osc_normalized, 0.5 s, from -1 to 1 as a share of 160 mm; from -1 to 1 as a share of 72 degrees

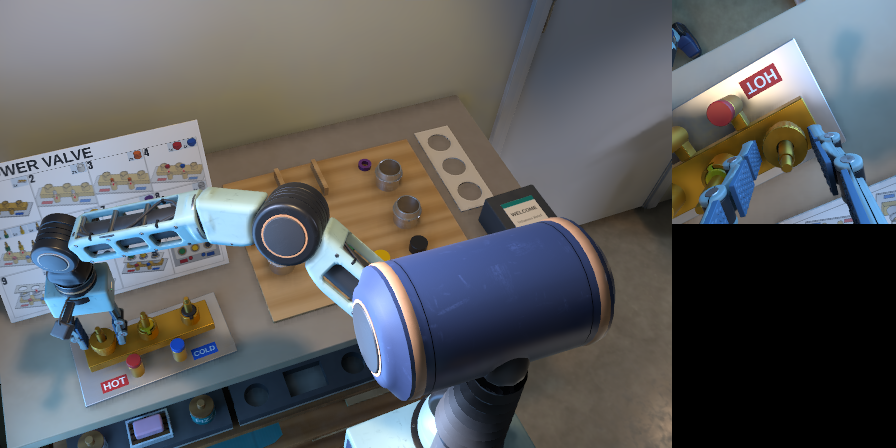R 430 491 72, 1 0 -100, 21 98 0, 52. Base. Camera -262 390 1193, 55 -27 -79, -39 -92 5

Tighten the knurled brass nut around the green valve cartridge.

[-0.001, 0.003, 0.000, 0.000, 0.000, 0.001, 0.56, 0.000, 0.000, 0.000]
